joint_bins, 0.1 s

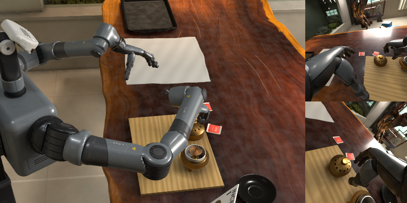R joints 60 61 -54 84 -121 63 -138, 669 -204 901, -1 1 -100, 100 -6 -1, 50, tips 17 14 124, 27 80 125, 6 80 125, -13 40 67. L joints 50 49 -36 121 52 -80 75, 582 46 1040, 0 -42 -91, -100 0 0, 96, tips 17 24 117, 31 -119 115, 6 -121 116, -19 -120 113. Torso joints 595. Base. Camera -288 -1119 2100, 48 60 -64, 79 -61 3

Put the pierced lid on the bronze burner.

132 121 127 120 129 127 123 132 128 128 128 128 128 128 128 128 128 128 128 128 122 119 123 125 117 140 135 255 128 128 128 128 128 128 128 128 128 128 128 128 128 128 128 128
